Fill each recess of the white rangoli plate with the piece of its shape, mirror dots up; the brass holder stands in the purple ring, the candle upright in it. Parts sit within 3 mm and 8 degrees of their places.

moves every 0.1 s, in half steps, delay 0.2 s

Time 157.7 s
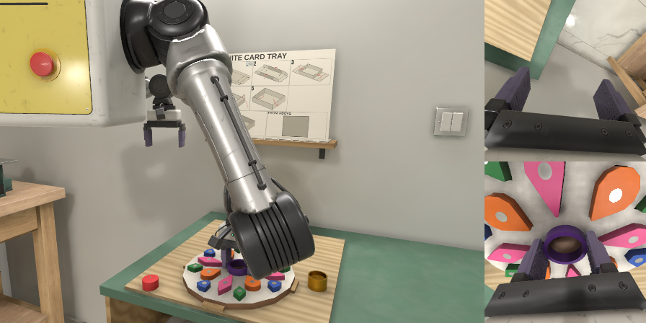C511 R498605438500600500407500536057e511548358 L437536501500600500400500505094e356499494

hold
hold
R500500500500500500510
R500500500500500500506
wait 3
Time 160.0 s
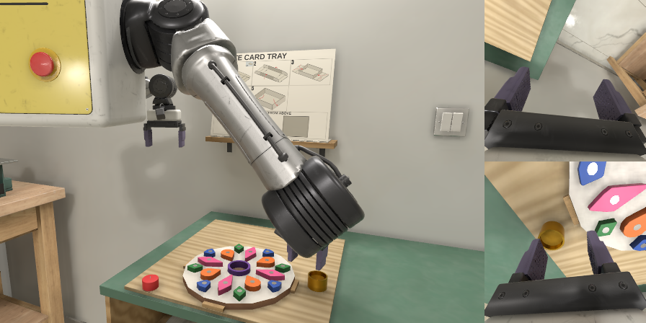C511 R540596427499600500417500556060e523534349 L437536501500600500400500505094e356499494

R510510499
hold
R500500500
hold
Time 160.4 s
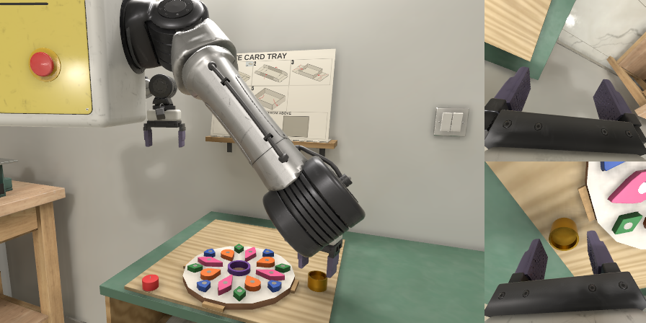C511 R545599426500600500419500558060e523534350 L437536501500600500400500505094e356499494

R500502500
R504510500
R506518499
R504524500
R500524500
R498518500
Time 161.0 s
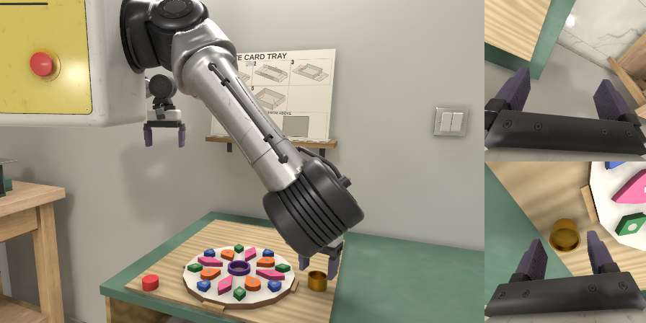C511 R546601426500600500419500558060e523535350 L437536501500600500400500505094e356499494

R500510500
hold
hold
R500500500500500500460
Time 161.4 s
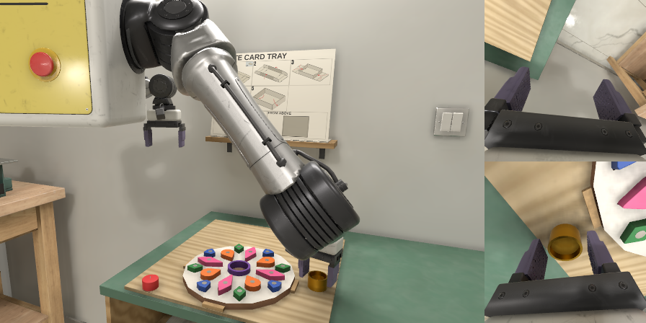C511 R546605426500600500419500558060e522536351 L437536501500600500400500505094e356499494

R500500500500500500460
R500500500500500500460
hold
R500500500500500500460
R500500500500500500490
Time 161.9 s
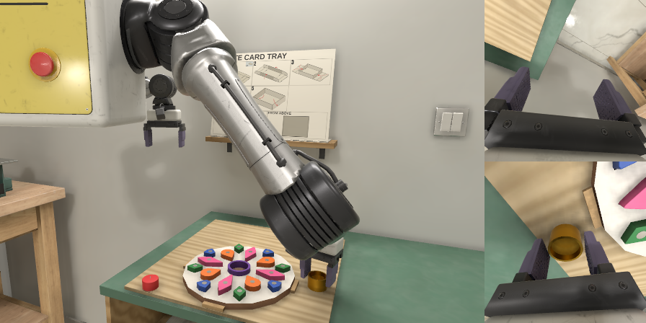C511 R546605426500600500419500558048e522536351 L437536501500600500400500505094e356499494

R500498500500500500490
R500482500500500500490
R500462500
R488448503
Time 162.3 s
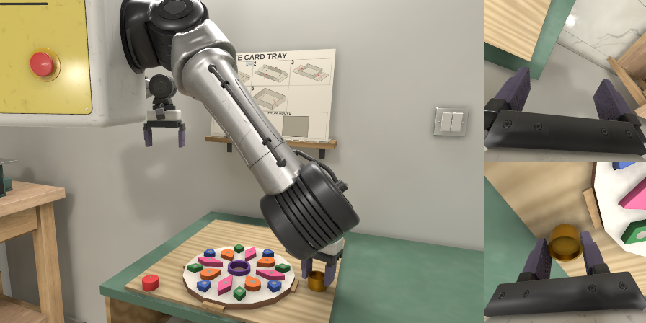C511 R545605426500600500419500558045e522536351 L437536501500600500400500505094e356499494

R468446507
R441452513
R423460519
R414470522
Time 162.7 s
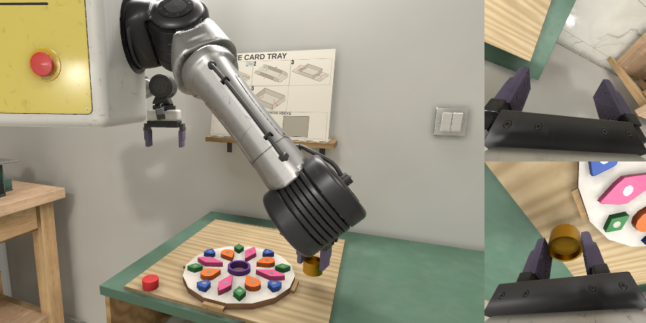C511 R541594427500600500419501558045e523534349 L437536501500600500400500505094e356499494

R410480522
R408490522
R407498520
R411508520
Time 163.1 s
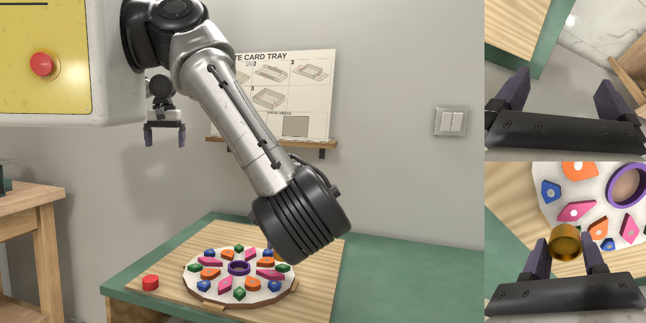C511 R525589431501600500419501558045e520538350 L437536501500600500400500505094e356499494

R419514519
R435520516
R451522512
R470522507
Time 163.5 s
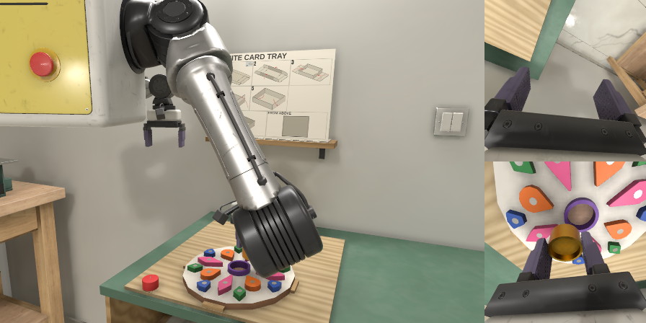C511 R504591436500600500419501558045e513545354 L437536501500600500400500505094e356499494

R486518503
R494510501
hold
R500498500
